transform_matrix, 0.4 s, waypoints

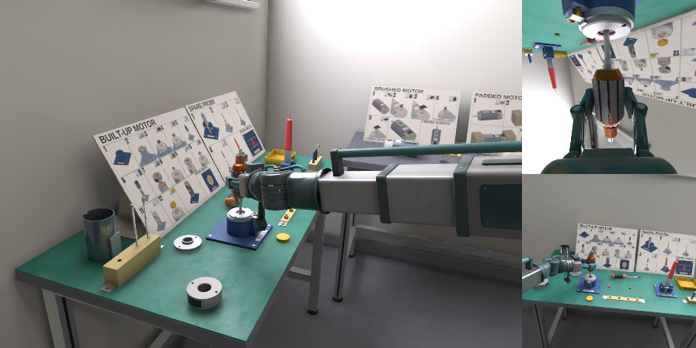R 804 -306 155, 67 -70 -27, 72 69 0, 47. Base. Camera 452 498 500, 33 -88 -35, -93 -35 2
matrix: -0.186 0.723 0.666 0.804 0.190 0.691 -0.697 -0.306 -0.964 -0.003 -0.266 0.155; gripper: 0.047
base: 0.000 0.000 0.000

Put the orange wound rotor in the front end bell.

matrix: -0.184 0.723 0.666 0.803 0.187 0.691 -0.698 -0.305 -0.965 -0.004 -0.263 0.138; gripper: 0.037
